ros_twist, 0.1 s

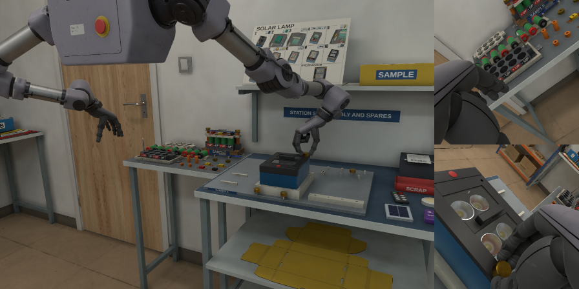R 520 -394 127, 0 0 -100, -32 95 0, 18, tips 15 31 124, 22 64 125, 5 63 126, -11 40 66, -27 37 59. L 275 360 178, 0 0 -100, -100 0 0, 96, tips 15 12 123, 26 -105 124, 5 -106 125, -16 -106 122, -40 -102 103. Base. Camera -676 -678 451, 85 47 -23, 48 -88 -3

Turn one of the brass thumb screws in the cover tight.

right_twist: {linear: {x: 0.000, y: 0.000, z: 0.000}, angular: {x: 0.00, y: 0.00, z: 0.00}}
right_gripper: {position: 0.000}
right_thumb: {thumb_x: 0.010, thumb_y: 0.111, thumb_z: -0.050}
right_index: {index_x: 0.001, index_y: -0.060, index_z: -0.023}
right_middle: {middle_x: 0.000, middle_y: -0.049, middle_z: -0.023}
right_ring: {ring_x: 0.002, ring_y: -0.003, ring_z: -0.027}
right_little: {little_x: 0.002, little_y: -0.005, little_z: -0.025}
left_twist: {linear: {x: 0.000, y: 0.000, z: 0.000}, angular: {x: 0.00, y: 0.00, z: 0.00}}
left_gripper: {position: 0.096}
left_thumb: {thumb_x: 0.000, thumb_y: 0.000, thumb_z: 0.000}
left_index: {index_x: 0.000, index_y: 0.000, index_z: 0.000}
left_middle: {middle_x: 0.000, middle_y: 0.000, middle_z: 0.000}
left_ring: {ring_x: 0.000, ring_y: 0.000, ring_z: 0.000}
left_little: {little_x: 0.000, little_y: 0.000, little_z: 0.000}
cmd_vel: {linear: {x: 0.000, y: 0.000}, angular: {z: 0.00}}
